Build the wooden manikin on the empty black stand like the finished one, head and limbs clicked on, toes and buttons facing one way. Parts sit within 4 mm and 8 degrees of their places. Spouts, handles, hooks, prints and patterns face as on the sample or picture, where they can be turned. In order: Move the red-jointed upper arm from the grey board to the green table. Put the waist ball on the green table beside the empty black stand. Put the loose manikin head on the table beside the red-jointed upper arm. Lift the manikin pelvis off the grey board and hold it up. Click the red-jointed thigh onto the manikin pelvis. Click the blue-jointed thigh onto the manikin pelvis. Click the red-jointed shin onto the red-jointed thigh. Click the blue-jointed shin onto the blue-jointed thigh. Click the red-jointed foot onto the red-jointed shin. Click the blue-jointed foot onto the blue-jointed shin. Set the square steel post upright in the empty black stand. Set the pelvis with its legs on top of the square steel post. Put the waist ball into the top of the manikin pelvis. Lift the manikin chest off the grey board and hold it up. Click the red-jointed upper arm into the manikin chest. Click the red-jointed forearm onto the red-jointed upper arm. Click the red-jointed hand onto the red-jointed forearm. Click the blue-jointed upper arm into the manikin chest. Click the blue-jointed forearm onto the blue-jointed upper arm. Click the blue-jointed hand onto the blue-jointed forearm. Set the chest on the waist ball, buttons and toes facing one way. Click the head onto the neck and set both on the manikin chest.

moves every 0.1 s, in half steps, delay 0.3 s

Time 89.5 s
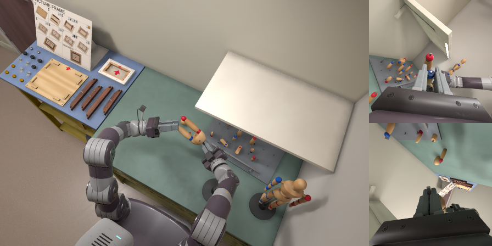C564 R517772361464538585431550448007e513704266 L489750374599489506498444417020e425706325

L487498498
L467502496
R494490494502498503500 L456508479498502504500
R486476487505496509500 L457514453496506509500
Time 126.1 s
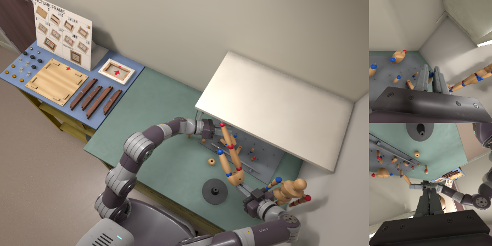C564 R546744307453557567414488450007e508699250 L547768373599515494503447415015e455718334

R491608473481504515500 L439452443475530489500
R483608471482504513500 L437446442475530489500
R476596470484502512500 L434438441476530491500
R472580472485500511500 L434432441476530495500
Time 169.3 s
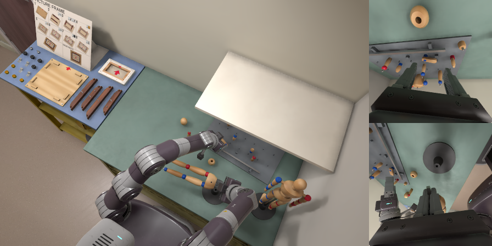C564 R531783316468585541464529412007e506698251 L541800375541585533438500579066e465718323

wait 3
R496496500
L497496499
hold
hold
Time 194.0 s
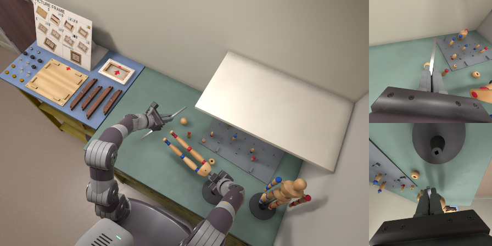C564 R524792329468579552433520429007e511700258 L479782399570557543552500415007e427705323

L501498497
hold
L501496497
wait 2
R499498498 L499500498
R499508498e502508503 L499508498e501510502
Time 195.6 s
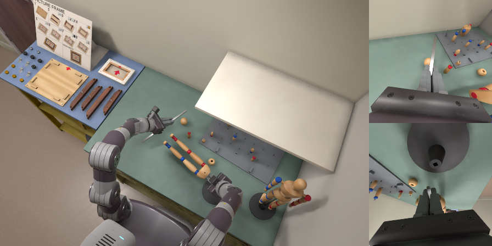C564 R524802329468579552433520429007e512709259 L480792399570557542552500415007e427714324

hold
R504480491504500502500 L508494486494498497500
R512458484506500503500 L519490473486494492500
R525432483510500506500 L528486461479492487500
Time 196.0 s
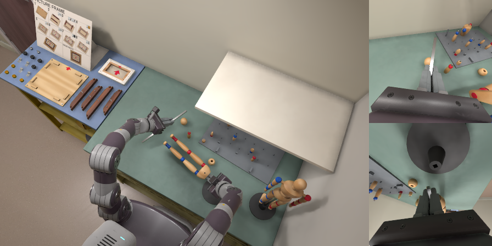C564 R524803329468579552433520429007e511710258 L480793399570557542552500414007e427715323

R536414486513500506500 L537484456469490483500
R542406485510500506500 L541486456467490482500
R545406481509498504500 L542486457467490482500
R543408475508498502500 L540486457465488483500
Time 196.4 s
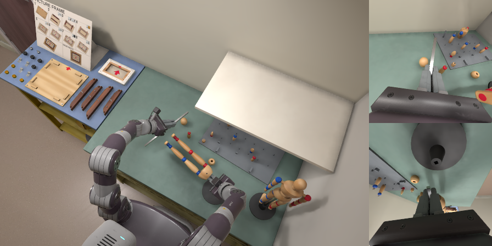C564 R527795327466576555432521430007e509709254 L483791395572557540555489417007e427714320

R545408470505498501500 L538484458463488484500
R541410463 L535486457464490486500
R540412457502500499500 L535488457464490486500
R537416451499500498500 L533488458464490489500
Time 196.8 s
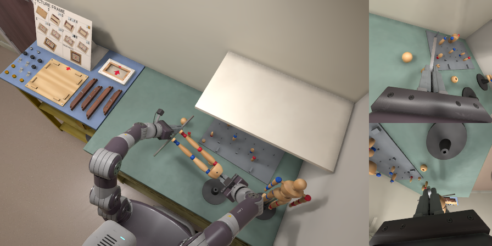C564 R536776323464571560433524430007e506708250 L492789386576557532558463428007e429713317

R534418446496500498500 L531488457464488489500
R529422442495500499500 L531488457462488490500
R526424437492502498500 L531488457463490491500
R522430439490502499500 L529490458461490492500
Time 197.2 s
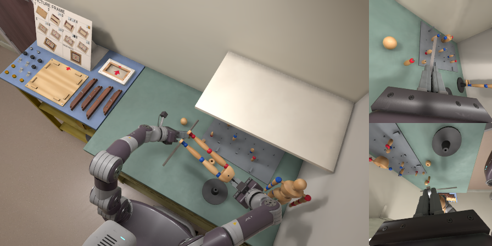C564 R545758315464571560433526430007e505708249 L500786377579556523559440446007e430712314

R519440448488502500500 L526490457461488492500
R514462469490502499500 L525490456462488494500
R512482489495502499500 L525490456463490496500
R506496499498502501500 L523490457463490496500
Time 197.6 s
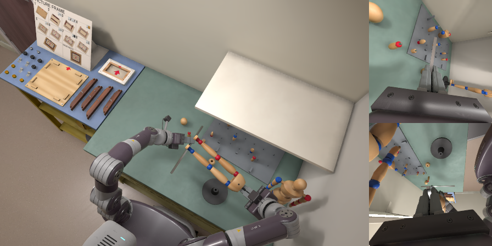C564 R551743302466575556433523429007e506707249 L507784369581556515558424469007e431711312

L523490457461488497500
R498496501 L521490456460488498500
L521492456461490500500
L521492456462490501500
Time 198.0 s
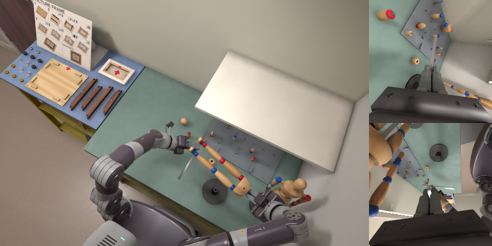C564 R554738298468579553433520429007e508708250 L512783360583556506556418496007e432711310

L519492457462488501500
L516492456460488502500
L515492457461488504500
L515492457462488506500
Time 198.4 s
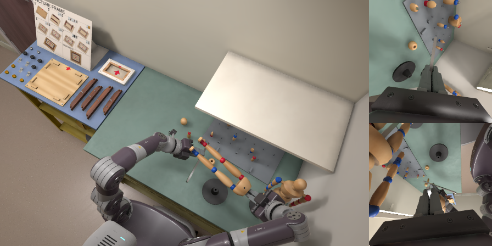C564 R554738299468579553433520429007e508708250 L518781349582557496555421527007e433710308

L515494457462488506500
L514494455463488508500
L512494456463488508500
L510494457464488509500
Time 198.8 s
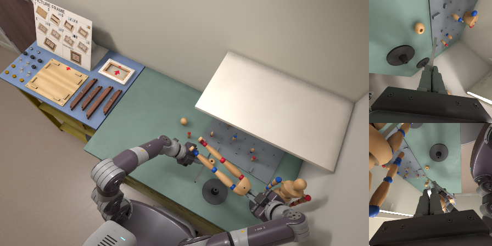C564 R554738299468579553432520429007e508708250 L522780341581557488554434553007e433710307

L509496460464488509500
L509496460463488512500
L509498460463488512500
L508500461464488514500
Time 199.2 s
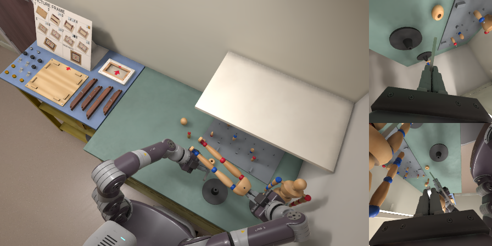C564 R554738299468579553432520429007e508708250 L524780333580557481552452570007e434710306

L507502464466488513500
L507504468469488513500
R497498499500500500500 L506506474473490513500
L504510484480494509500
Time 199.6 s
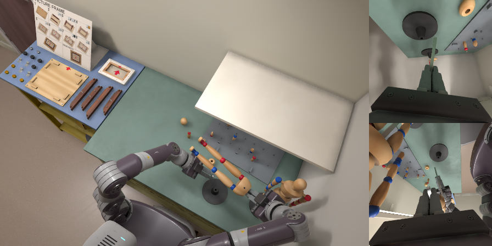C564 R554738299468579553432520429007e508708250 L527780324576558471547480586007e436710305

R497498499 L503512494489496504500
L502508499
hold
hold
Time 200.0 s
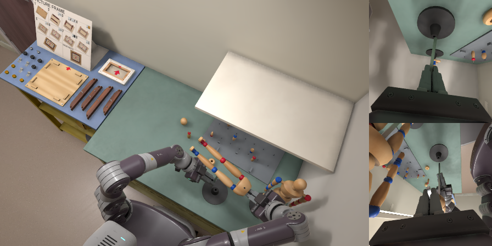C564 R554738299468579552432520429007e508708250 L528782319573559466543498590007e438710306

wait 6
L497500499
L496500500
hold
hold
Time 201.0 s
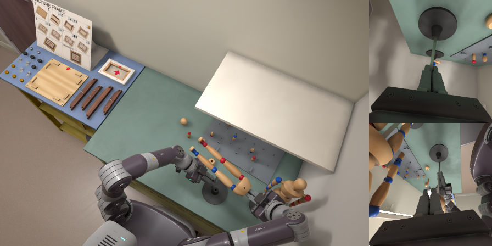C564 R554738299468579552432520429007e508708250 L529783319573559466542500591007e439711306

hold
L510500494
L520504491499500498500
L524506489498498497500
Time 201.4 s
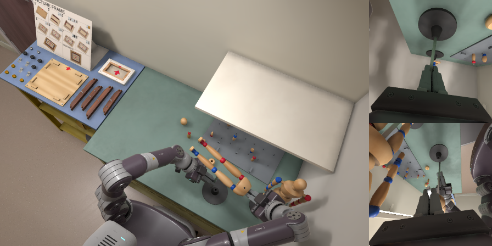C564 R554738299468579552432520429007e508708250 L529783319573559466542500591007e439711307

L518504492
L509504495
L501508497
L497512499
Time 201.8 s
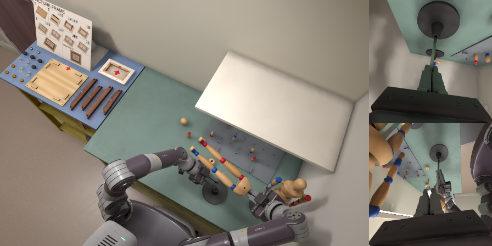C564 R554738299468579552432520429007e508708250 L533784317574558466542500591007e441712307

L497514499
L497512499
L497508499
hold
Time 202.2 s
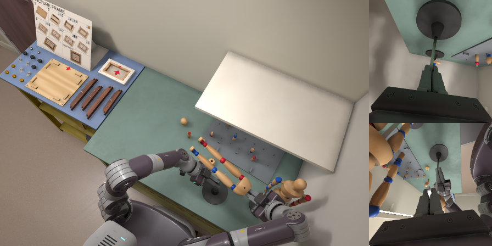C564 R554738299468579552432520429007e508708250 L534787317574557466541500591007e443712308

hold
L497498499
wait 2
L497500499
L497502499
L497504499
hold
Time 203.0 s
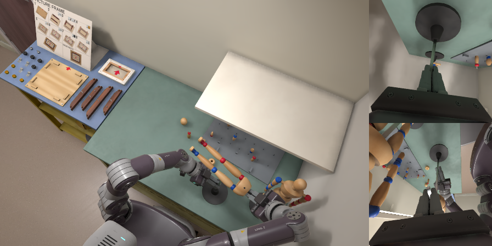C564 R554738299468579552432520429007e508708250 L534788317574557466541500591007e444713308

L497500499
hold
hold
hold
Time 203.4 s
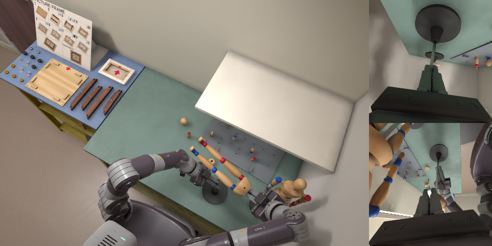C564 R554738299468579552432520429007e508708250 L534789317574557466541500591007e445713309

L497506499
L497516499
L497524499
L497524499
L497520499
L497514499
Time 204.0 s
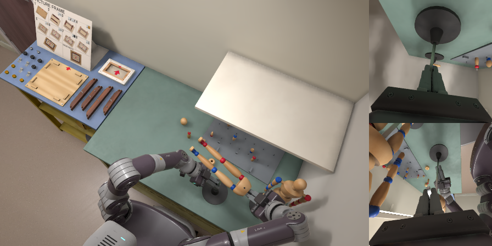C564 R554738298468579552432520429007e508708250 L534791317575557466541500591007e445714309

hold
L497506499
hold
hold
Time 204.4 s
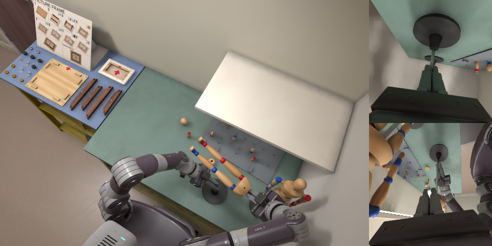C564 R554738298468579552432520429007e508708250 L534795317575557466541500591007e448715311

L499506498501500502518
hold
hold
hold
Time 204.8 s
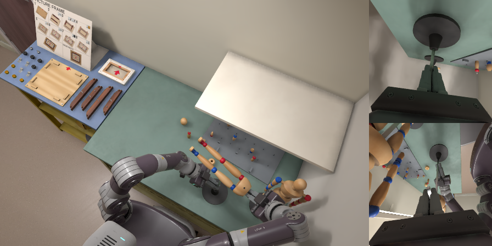C564 R554738298468579552432520429007e508708250 L534795317575557466541500591007e448715311

L490494503
L477484508
L461468516
L444454523
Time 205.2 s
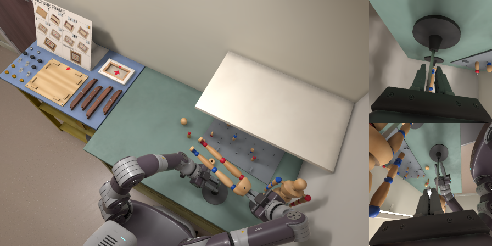C564 R554738299468579552432520429007e508708250 L534796317575557466541500591025e448715311

L438446529499502498500
L436446530
L442452527
L450462522
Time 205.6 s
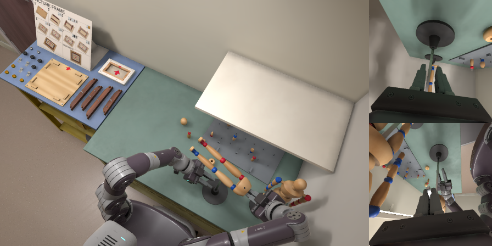C564 R554738299468579552432520429007e508708250 L525789321575557466541499591025e441712309

L460476514501500502500
L473486509
L484492504
hold
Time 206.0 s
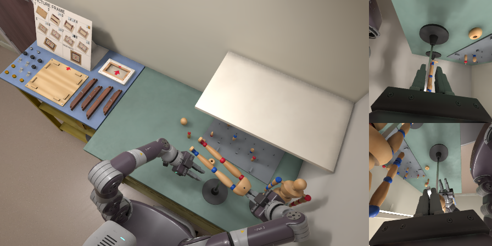C564 R554738298468579552432520429007e508708250 L514780326575557466542499591025e432709305

L498498501
hold
hold
hold
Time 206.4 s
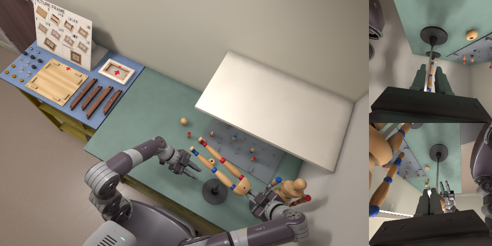C564 R554738299468579552432520429007e508708250 L511779327575557466542499591025e429709304

B500505500
B500516500
B500529500
B500541499
B501551499
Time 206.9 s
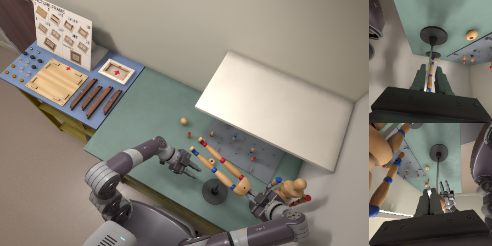C564 R554738299468579553432520429007e508708250 L511779327575557466542499591025e429709304

B501559499
B501564500
B500567500
B500567499
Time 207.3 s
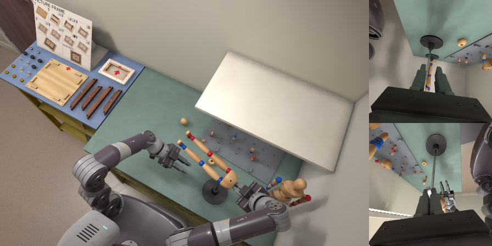C564 R540738306468579553432520429007e494708257 L497779335575557466542499591025e415709312

B500565499
B501561499
B501554500
B500543500
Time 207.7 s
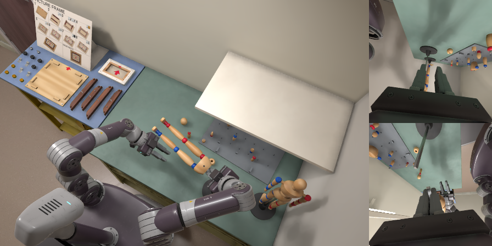C564 R513738321468579553432520429007e465708274 L471779350575557466542499591025e386709328

B500533500
B500520499
B500509500
hold
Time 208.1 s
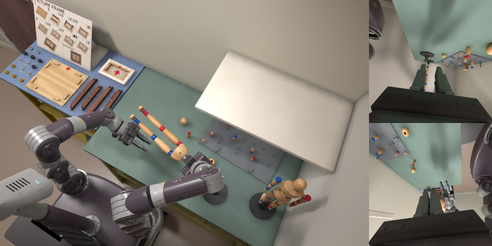C564 R496738331468579552432520429007e451708282 L453779360575557466542499591025e372709336

hold
hold
hold
R497496499
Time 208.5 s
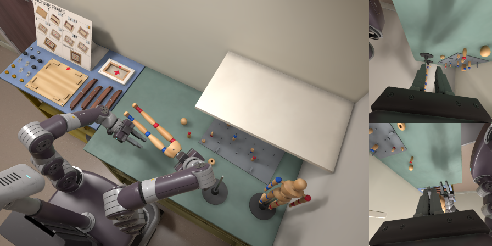C564 R492738333468579553432520429007e446708284 L449779362574557466542499591025e367709339

R501496495505496497500
R508494491511490491500
R515490482516486484500
R519488477519482477500
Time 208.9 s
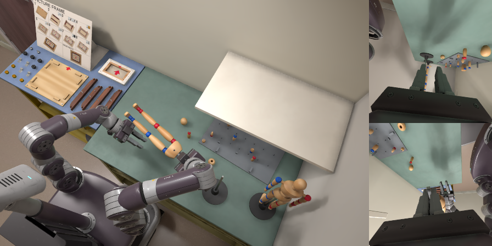C564 R492738333468579553432520429007e446708284 L449779362575557466542499591025e367709339

R519486477522480474500
R519486477521480472500
R520486475521482472500
R518488476518482471500
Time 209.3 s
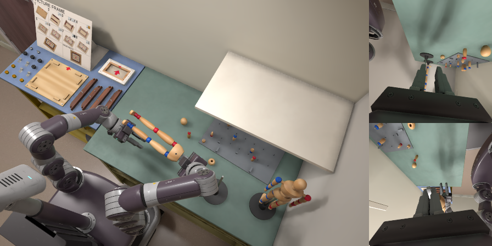C564 R495737330471577557442534426007e446708284 L449779362574557466542499591025e367709339

R518488476518482471500
R516488477517482469500
R517488474517482469500
R515488475514484469500
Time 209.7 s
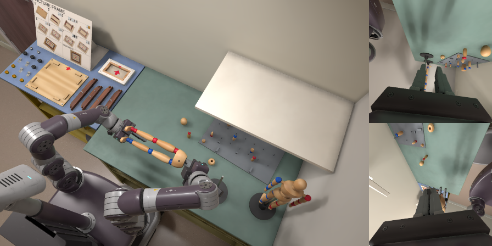C564 R500734325478573565463555425007e445708283 L449779362574557466542499591025e367709339

R515488475514484469500
R514490476513484467500
R513490474513486467500
R514490473510486466500
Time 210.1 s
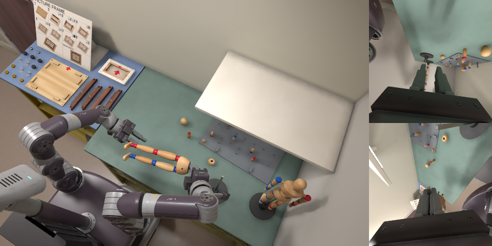C564 R504732319486569571487570429007e445708283 L449779362574557466542499591025e367709339

R514488473509486464500
R513490474508486465500
R511490475508488465500
R513490474508488465500
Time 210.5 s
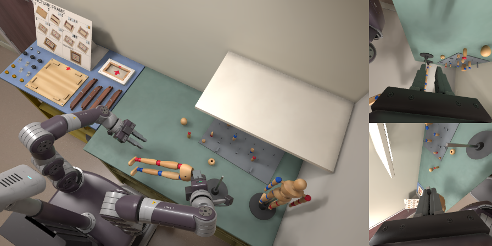C564 R507731314495565576513576436007e444707282 L449779362574557466542499591025e367709339

R512490472505488465500
R512492472504488463500
R511492475502488464500
R509492476502488464500
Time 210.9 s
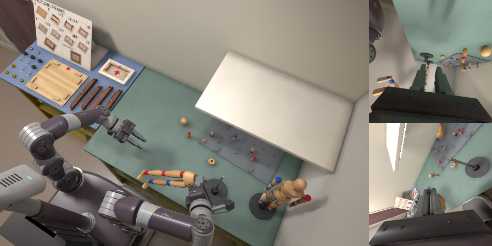C564 R510729308504561579539572442007e443707282 L449779362574557466542499591025e367709339

R508492474501490462500
R510494473500490463500
R511494475498490464500
R511496475497490463500
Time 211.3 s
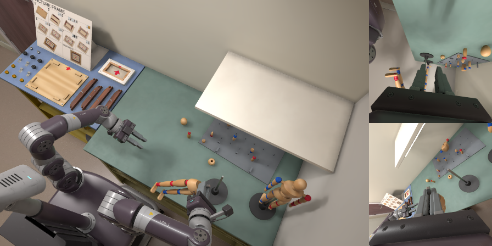C564 R513728303514557581562559448007e443708282 L449779362574557466542499591025e367709339

R510496478497492463500
R510498478497494463500
R511500480494494462500
R516506484494494462500
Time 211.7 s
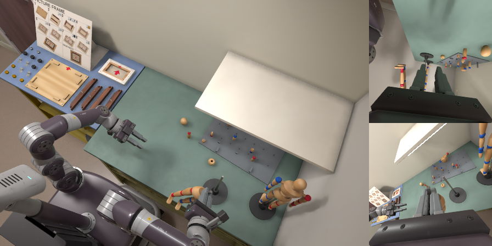C564 R516727297523552582579539453007e442708282 L449779362574557466542499591025e367709339

R519516493494494466500
R521526504496496472500
R516526512495498484500
R509522516
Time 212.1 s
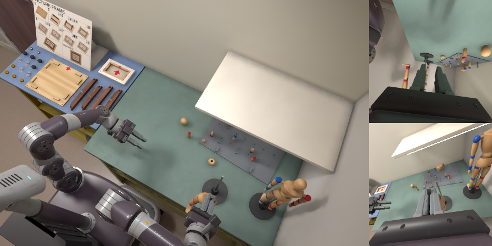C564 R519727293534547581589513455007e441708282 L449779362574557466542499591025e367709339

R503512510500500500500
hold
hold
hold
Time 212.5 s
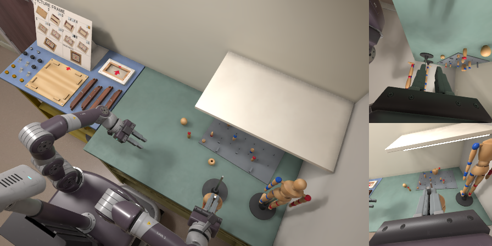C564 R523733295539545581590500457007e441708283 L449779362574557466542499591025e367709339

hold
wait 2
R508496521
R517496541
R524498558
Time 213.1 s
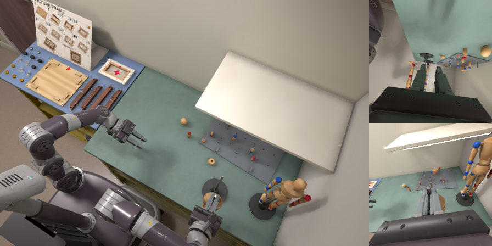C564 R523734295539544581590500457007e441708283 L449779362574557466542499591025e367709339

R525498564
R527498567500500500500
R528496565
R523498556
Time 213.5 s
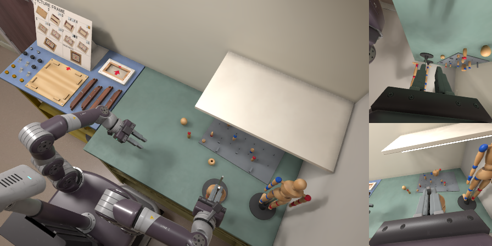C564 R527734304538545581590500457007e441708283 L449779362575557466542499591025e367709339

R516498539
R508496521
R501496506500500500500
hold
